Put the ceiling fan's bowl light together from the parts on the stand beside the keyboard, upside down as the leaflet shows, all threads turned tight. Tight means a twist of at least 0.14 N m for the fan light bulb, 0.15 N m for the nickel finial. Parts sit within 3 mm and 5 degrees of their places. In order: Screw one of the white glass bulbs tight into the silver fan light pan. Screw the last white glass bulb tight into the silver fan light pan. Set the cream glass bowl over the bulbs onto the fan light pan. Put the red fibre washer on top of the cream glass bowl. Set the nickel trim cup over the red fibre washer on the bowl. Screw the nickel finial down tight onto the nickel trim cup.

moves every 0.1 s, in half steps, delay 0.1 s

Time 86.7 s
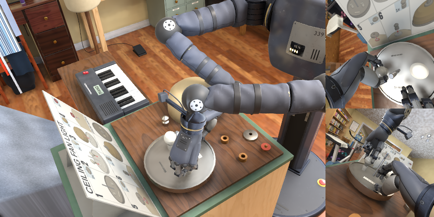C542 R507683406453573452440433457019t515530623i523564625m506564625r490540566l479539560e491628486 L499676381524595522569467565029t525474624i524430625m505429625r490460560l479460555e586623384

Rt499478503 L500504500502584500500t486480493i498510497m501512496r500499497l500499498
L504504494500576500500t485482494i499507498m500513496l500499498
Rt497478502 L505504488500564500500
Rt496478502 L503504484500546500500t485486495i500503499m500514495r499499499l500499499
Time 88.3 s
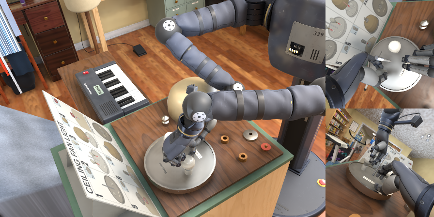C542 R507683406453573451440433457019t516530624i523564625m506564625r490540566l479539560e491628486 L499676383533595500595467498022t528468621i523435623m507428624r490458556l478458551e585626385

R495460514502500498500t494463497i500514500m500514500 L503480492t488525503i500479502m500489501l500501503
R490444525502500496500t497459493i500521500m500520500e489458545 L502464496t487516502i500490502m500500501r500501507l501502506e500490498
R474434548501498490500t500471493i500519500m500519500e485444589 L500446502t493511500i500493500m500497500l500500503e496466506
R459432571501496482500t503491498e487446643 L502432504500498500500t498506500i500494500m500493500r500501504l500500503e500452504
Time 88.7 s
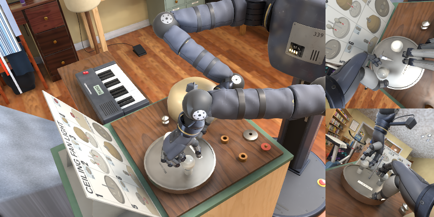C542 R506674409455575452438435456077t510489622i523581626m506581625r490540566l479539560e488620497 L499670381533595500594467499056t516490624i523418626m507420625r490459562l479460556e585622385

R440436584502494476500t504512503e502458691 L505414510504492502500r500500502l500500502
R431442587500492470500t504518505e528480709 L510404521510486505500r500500502e517450487
R437450596500492468500t502517503e556510713 L525418536514480507500e535452463
R446458604501492466500t501510501 L538440553516476507500r500500501e550468448
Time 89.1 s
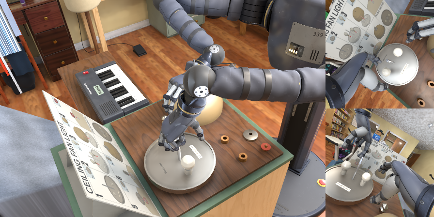C542 R493661428472583452429448452077t514497624i523589625m506589625r490540566l479539560e494615540 L501651385530595506595470504069t515496624i523411626m507411625r490460565l478460558e589611381

R466468610501492464500 L545470564517472509500l501501501e556490442
R483476615501492466500 L547500568519468511500e556506442
R495488618501490466500 L549524570521466512500
R505504627501490462500 L550542576525462516500
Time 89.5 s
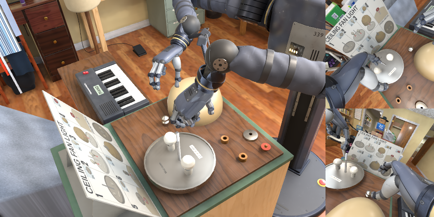C542 R488654452496587451421467448070t515504624i523589625m506589625r490540566l479539560e517634571 L510647400519595524595476522069t515496624i523411626m507411625r490460566l479461559e602611369

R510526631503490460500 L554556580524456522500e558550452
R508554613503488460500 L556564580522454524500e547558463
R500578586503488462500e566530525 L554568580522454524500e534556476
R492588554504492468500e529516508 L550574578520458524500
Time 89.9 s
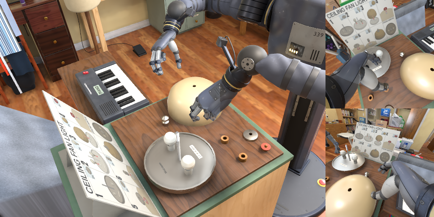C542 R490659475521585451419487443070t515504624i523589625m506589625r490540566l479539560e536644581 L520657415496592540588484545069t515496624i523411626m507411625r490460566l479461560e610619362

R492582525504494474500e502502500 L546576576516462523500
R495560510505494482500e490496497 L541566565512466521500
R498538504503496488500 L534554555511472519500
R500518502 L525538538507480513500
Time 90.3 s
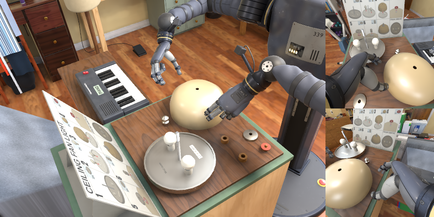C542 R489676483540579454422504438070t515504624i523589625m506589625r490540566l479539560e539646582 L529672431469583546574491567069t515496624i523411626m507411625r490460566l479461560e611633361

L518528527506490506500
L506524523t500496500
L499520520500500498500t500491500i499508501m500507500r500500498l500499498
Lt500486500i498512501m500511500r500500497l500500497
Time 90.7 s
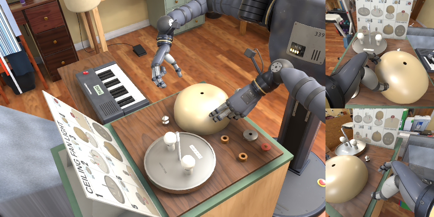C542 R490678482542579455422506438070t515504624i523589625m506589625r490540566l479539560e538646582 L533676435456578544567495574075t516495624i525404625m506405625r490460566l479461559e610641363

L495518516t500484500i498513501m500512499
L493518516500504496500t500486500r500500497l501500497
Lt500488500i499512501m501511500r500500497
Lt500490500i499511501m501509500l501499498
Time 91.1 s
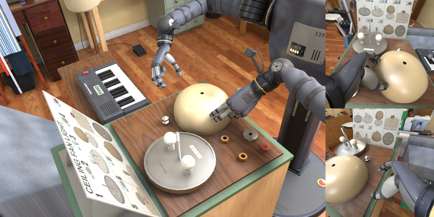C542 R490678483542579455422506438070t515504624i523589625m506589625r490540566l479539560e538646582 L533676435456578545566494575071t516492624i524405625m505408625r490460562l479461556e610641364

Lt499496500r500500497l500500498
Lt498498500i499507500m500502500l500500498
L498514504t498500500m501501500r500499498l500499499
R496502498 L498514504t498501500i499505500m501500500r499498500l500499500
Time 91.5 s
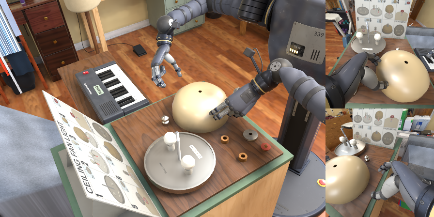C542 R490678483542579455422506438070t515504624i523589625m506589625r490540566l479539560e539646582 L533676436457578545567494574065t517491624i525407625m506413625r491460559l479460553e610642364

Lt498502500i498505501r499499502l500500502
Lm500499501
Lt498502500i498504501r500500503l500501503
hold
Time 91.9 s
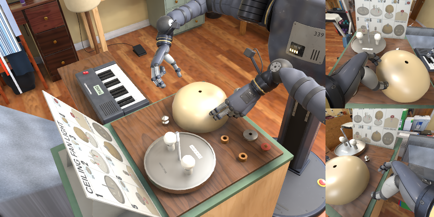C542 R489678483542579455422506438070t515504624i523589625m506589625r490540566l479539560e538645582 L533676436456578545567495574067t517492624i525407625m506412625r490459561l478460555e610642364

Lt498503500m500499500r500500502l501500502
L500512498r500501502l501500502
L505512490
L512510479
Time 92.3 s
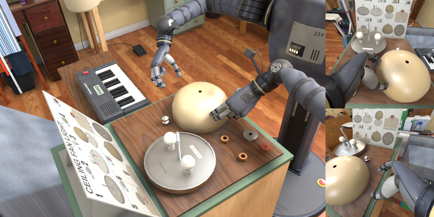C542 R489678483542579455422506438070t515504624i523589625m506589625r490540566l479539560e538645582 L533677436457578545567495574070t516494624i525407625m506411626r490459564l479460558e610642363

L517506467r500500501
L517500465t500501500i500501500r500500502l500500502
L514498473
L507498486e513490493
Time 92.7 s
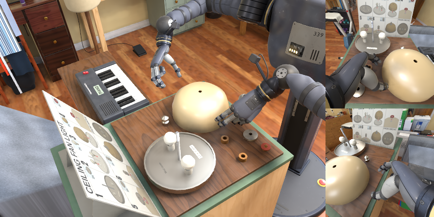C542 R489678483542579455422506438070t515504624i523589625m506589625r490540566l479539560e538645582 L537678429458579545567494574069t515495624i524411625m506411625r490460566l479461560e619642359

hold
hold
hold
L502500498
